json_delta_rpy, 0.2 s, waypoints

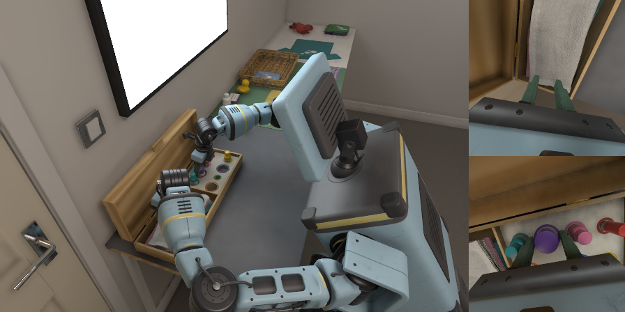R 683 -117 49, 20 1 -98, 1 -100 -1, 50. L 625 208 116, 25 0 -97, -97 -1 -25, 31. Base. Camera 205 697 899, 28 -71 -64, -93 -36 -2

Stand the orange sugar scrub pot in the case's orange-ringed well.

{"right": {"position": {"x": -1.3, "y": 0.4, "z": 29.7}, "rotation": {"roll": -0.2, "pitch": -0.5, "yaw": 0.0}}, "left": {"position": {"x": 0.1, "y": 0.5, "z": -0.3}}, "base": {"forward": 0.0, "left": 0.5, "turn_left": 0.0}}
